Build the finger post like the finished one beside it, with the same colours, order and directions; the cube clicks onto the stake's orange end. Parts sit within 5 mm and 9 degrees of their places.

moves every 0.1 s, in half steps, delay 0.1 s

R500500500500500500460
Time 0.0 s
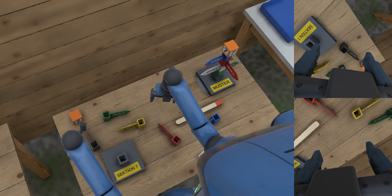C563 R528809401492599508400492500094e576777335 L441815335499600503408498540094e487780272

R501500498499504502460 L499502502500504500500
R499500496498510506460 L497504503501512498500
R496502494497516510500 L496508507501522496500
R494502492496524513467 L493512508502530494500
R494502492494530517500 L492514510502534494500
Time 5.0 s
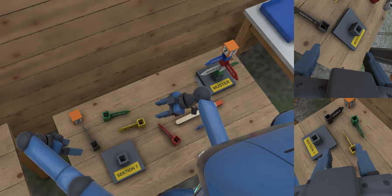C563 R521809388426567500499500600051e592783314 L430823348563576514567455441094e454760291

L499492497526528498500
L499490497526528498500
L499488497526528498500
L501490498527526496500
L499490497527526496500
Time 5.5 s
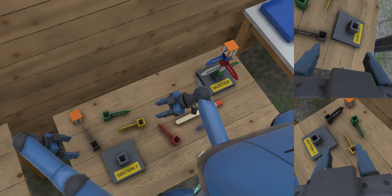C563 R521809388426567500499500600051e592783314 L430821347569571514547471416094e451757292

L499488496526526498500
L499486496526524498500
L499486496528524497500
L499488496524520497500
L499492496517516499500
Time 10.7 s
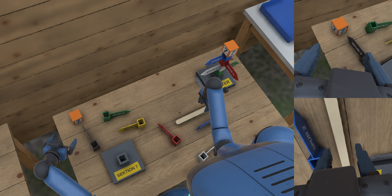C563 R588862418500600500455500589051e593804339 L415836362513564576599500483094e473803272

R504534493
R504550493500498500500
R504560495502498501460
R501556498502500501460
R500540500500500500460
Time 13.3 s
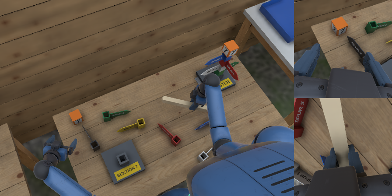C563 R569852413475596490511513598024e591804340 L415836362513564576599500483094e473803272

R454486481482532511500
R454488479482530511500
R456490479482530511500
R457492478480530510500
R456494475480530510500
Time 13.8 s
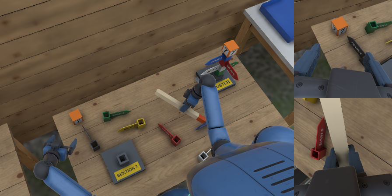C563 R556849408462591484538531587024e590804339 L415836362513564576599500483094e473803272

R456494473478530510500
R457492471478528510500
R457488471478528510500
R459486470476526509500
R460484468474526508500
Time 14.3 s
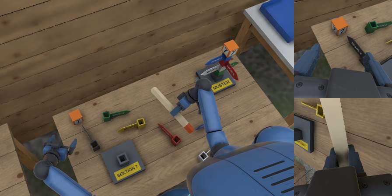C563 R544847401449583478556551565024e589805335 L415836362513564576599500483094e473803272

R460480468474526508500
R460478468473524506500
R462478469473524506500
R462476469472524508500
R462474467470522507500
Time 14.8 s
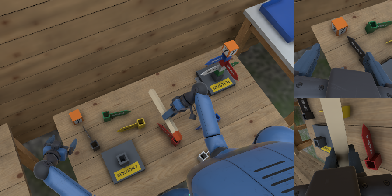C563 R533842392439574472565567535024e589807331 L415836362513564576599500483094e473803272

R462474467469522505500
R462472467469522505500
R462472467468520507500
R462474467468520507500
R463476465469518505500
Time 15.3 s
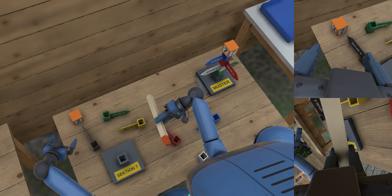C563 R522835383429561466565576500024e589808327 L415836362513564576599500483094e473803272

R464476467467518504500
R464476467467516504500
R464476467467516504500
R462476467465516503500
R464478469465514503500
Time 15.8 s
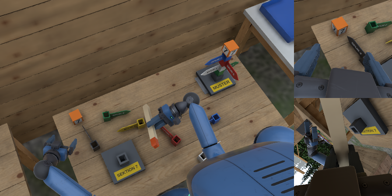C563 R512828373421548462560572466024e589808322 L415836362513564576599500483094e473803272

R464478467465512503500
R466478468465512503500
R466478470466512501500
R466480470464510501500
R466480470463510503500
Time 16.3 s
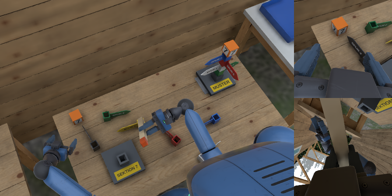C563 R502822365415533459553557437024e589809318 L415836362513564576599500483094e473803272

R468482470463508503500
R468482470463508503500
R466482468464506501500
R465484465464504501500
R461488464463504503500
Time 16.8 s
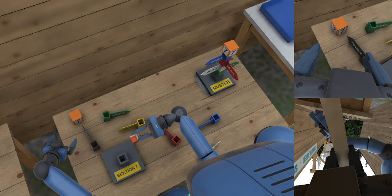C563 R493818356412517456547532418024e589809316 L415836362513564576599500483094e473803272

R459492464464504501500
R459494464466502501500
R464498469472502501500
R472502476481500500500
R485502487
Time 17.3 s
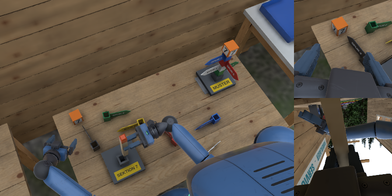C563 R482816346410502456544504411024e589809314 L415836362513564576599500483094e473803272

R497500497497500501500
hold
hold
hold
hold
R500508500
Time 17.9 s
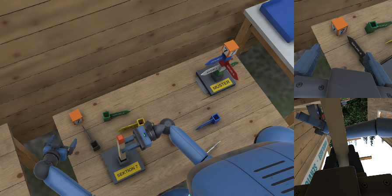C563 R480816345411500455545500411024e588809314 L415836362513564576599500483094e473803272

R500520500
R500526500
R502530501
R503540499
R500550500
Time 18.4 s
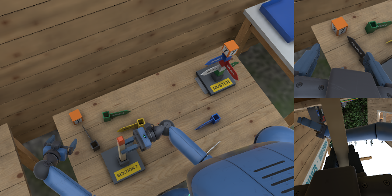C563 R480822345411500455545500411024e588809315 L415836362513564576599500483094e473803272

R500550500
R500542500
R500530500
R500520500501500498527
R500510500
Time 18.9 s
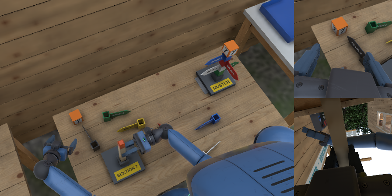C563 R480833345411500455545500411024e586809317 L415836362513564576599500483094e473803272

hold
hold
hold
hold
R500500500
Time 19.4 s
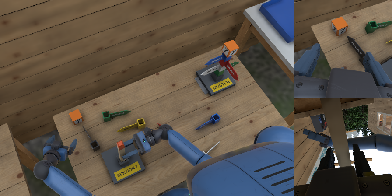C563 R480835345411500455545500411048e586809317 L415836362513564576599500483094e473803272

hold
hold
hold
hold
hold
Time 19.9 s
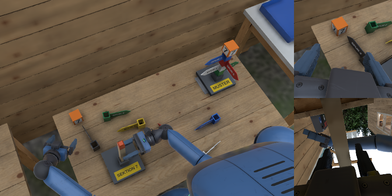C563 R480835345411501455545500411051e586809317 L415836361513564576599500483094e473803272

hold
hold
hold
hold
hold
R501498498e504512495 Le500512500
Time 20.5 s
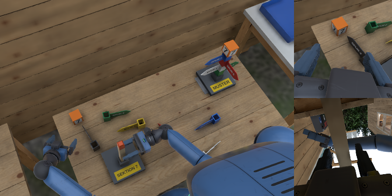C563 R480835345411501455545500411051e586809317 L415836362513564576599500483094e473803272

Re506520494 Le500518500
Re506524494 Le499522502
Re506526496 L499496502e497524501
Re506530494 Le497528501
Re506532494 Le497530503
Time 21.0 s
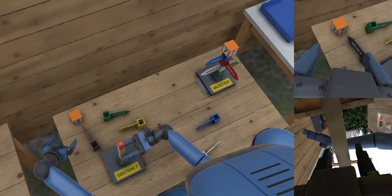C563 R480835345411501455545500411051e587814316 L415836362513564576599500483094e473808273

Re506536496 Le497534503
R500496500e506540496 Le494536504
Re504542495 Le494538504
Re503542497 Le492538506
Re503542497 Le492538506
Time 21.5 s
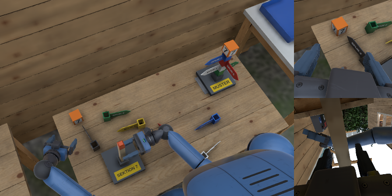C563 R480835345411501455545500411051e588824314 L415836362513564576599500483094e472817273

Re503542499 Le492536506
Re501540498 Le492536506
R500500500e500540500 Le489534507
Re500540500 Le489534507
Re499540502 Le489534507
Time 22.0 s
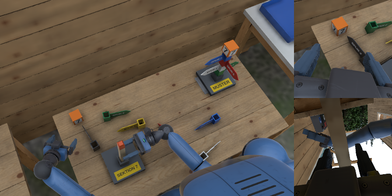C563 R480835345411501455545500411051e589836314 L415836362513564576599500483094e469827275

Re497540501 Le489534509
Re497536501 Le489530507
Re497530501 Le491524508
Re497524501 Le492520506
Re499520502 Le494516504
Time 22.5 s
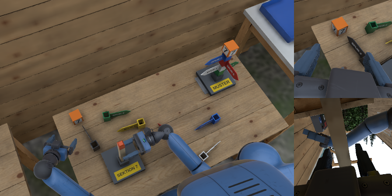C563 R480835345410501455545500410051e588846314 L415836362513564576599500483094e466835277

R500502500 L500502500
Re500510500 Le497510501
hold
hold
hold
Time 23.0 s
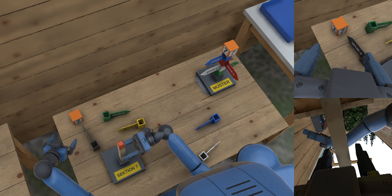C563 R480835345410501455545500410051e588849315 L415836362513564575599500483094e465838278

hold
R516500507
R533500515
R546500521502500501500
R551502525504500501500
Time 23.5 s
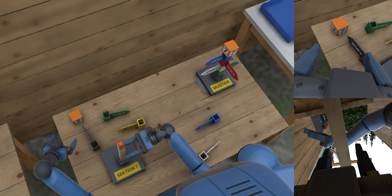C563 R484835347410501455545500410051e589849314 L415836362513564576599500483094e465838278

R539502521511500504500
R520502515519500506511
R508504515527502507500
R504504520534502507500
R500506521535500507500
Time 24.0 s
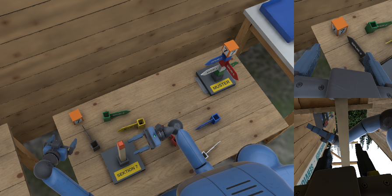C563 R492835352410503456544514411051e590849314 L415836362513564576599500483094e465838278

R495508522535500507500
R493508521537500508500
R493506523537498508500
R491508522535498507500
R491508522535498507500
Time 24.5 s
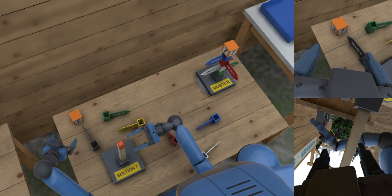C563 R491837358410511458542547422062e587849318 L415836362513564576599500483094e465838278

R490508524537498508500
R490508524537498508500
R491508522536496505500
R491508522536496505500
R490508524535496507500
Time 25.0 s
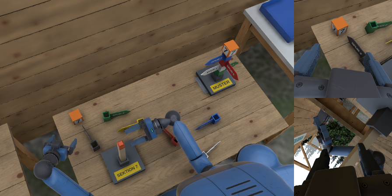C563 R488840364410518461539574445062e584848323 L415836362513564576599500483094e465838278

R489508526535494507500
R489508526536494505500
R490508524536494505500
R488510523536494505500
R488508525536492505500
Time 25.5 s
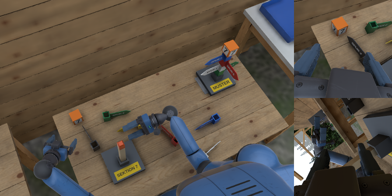C563 R485842371410525463535590475062e581846328 L415836362513564576599500483094e465838278

R489508526536492505500
R489508526536492505500
R489510526535492503500
R488508525535492503500
R488508525534490505500
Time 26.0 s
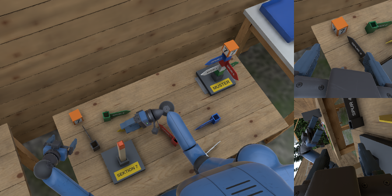C563 R482845379412533466531594510062e577844334 L415836362513564576599500483094e465838278

R489508526536488505500
R489510526537490504500
R489510528535490503500
R488508525535488503500
R488506525535488503500
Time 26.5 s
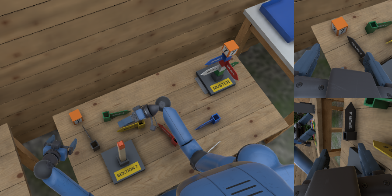C563 R478847386413540469524587544062e573841339 L415836362513564576599500483094e465838278

R489508526535486503500
R489508526533486502500
R489510526533486502500
R489510526535486503500
R490510524534486500500
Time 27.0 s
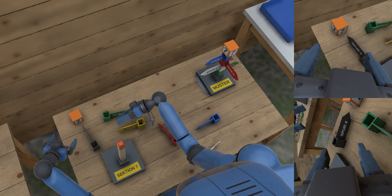C563 R475850393416546472514568572062e569838345 L415836362513564576599500483094e465838278

R491510522534484500500
R491510522533484502500
R491510522533484502500
R491512522534482500500
R489512522534482500500
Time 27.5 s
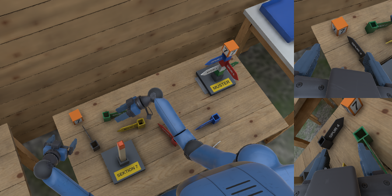C563 R472852399419552475501545589062e565834349 L415836362513564576599500483094e465838278

R489516522532482500500
R491516522532482500500
R491520522532482500500
R489522522530482499500
R492522518523484499500
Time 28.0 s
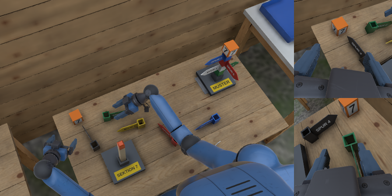C563 R469857405423560478482513598062e561830354 L415836362513564576599500483094e465838278

R494516513516488501500
R498510508
R499502502503500499500
hold
hold
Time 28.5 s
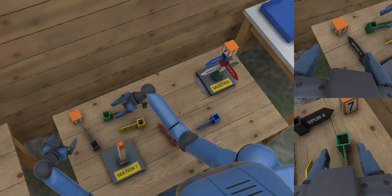C563 R468861409425563480474500596062e559827356 L415836362513564575599500483094e465838278

R488510498
R474522496
R461532489
R454538487500502500460
R459534489500502500460
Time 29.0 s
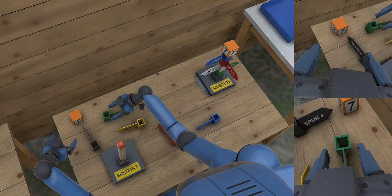C563 R463866407425563480474500597062e556825357 L415836362513564575599500483094e465838278

R470526490500500500460
R484512497
R496502499500500500460
R500498500500500500460
hold
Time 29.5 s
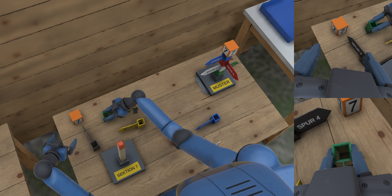C563 R456872405425563480474500597035e551821358 L415836362513564575599500483094e465838278

hold
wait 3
R500496500 L501496498
R500490500e501494498 L501490498e500492500
R500480500e501484498 L500480500e502482501
R501472498e501472498 L500470500e502470501
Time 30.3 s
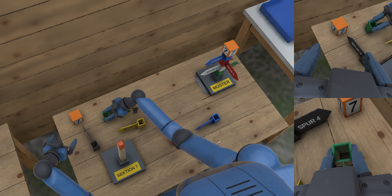C563 R456871405425563480474500597035e551821358 L415835362513564575599500483094e465838278

R503462499e501464498 L503462499e503464499
R500454500e501462498 L503456499e500458500
R500450500e501464498 L500452500e497458501
R500452500e501464496 L500452500e497458503
R500460500e501462498 L500460500e500460500
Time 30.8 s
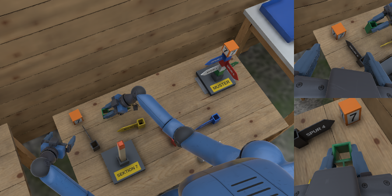C563 R456861405425563480474500597035e552812357 L415826362513564576599500483094e464828279

R500462500500500500500e501462498 L500462500e503462499
R500460500e501462498 L500460500e500460500
R501462498e501462498 L501460498e503462499
R501460498e501462498 L501460498e503462499
R500460500e500462500 L500460500e502460501
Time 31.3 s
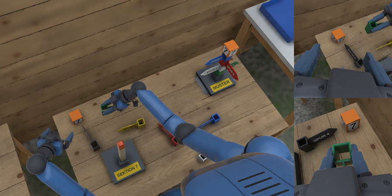C563 R456849405425563480474500597035e552801357 L415813362513564576599500483094e464817279

R500462500e500462500 L500462500e502462501
R502462501e500462500 L500464500e503462499
R502458501e501462498 L500460500e502460501
R500460500e500460500 L502460501e502460501
R501462498e500460500 L503462499e503462499
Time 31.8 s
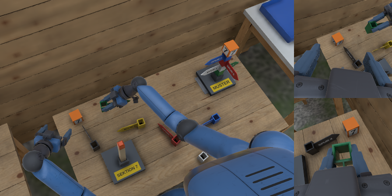C563 R456838405425563480474500597035e552791357 L415803362513564576599500483094e464806279

R501460498e501460498 L501460498e503460499
R500458500e500460500 L500458500e500460500
R500460500e500460500 L500460500e500460500
R500460500e500460500 L500462500e502460501
R500460500e500460500 L500460500e500460500
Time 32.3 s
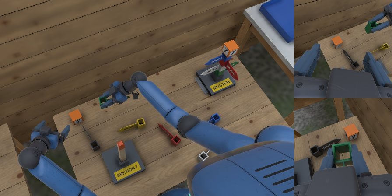C563 R456827405425563480474500597035e552779357 L415792362513564576599500483094e464795279

R500460500e500462500 L501460498e500462500
R500462500e501462498 L501462498e503462499
R500460500e501462498 L500460500e502460501
R500460500e501460498 L500462500e502460501
R501468498e500460500 L500468500e505462497
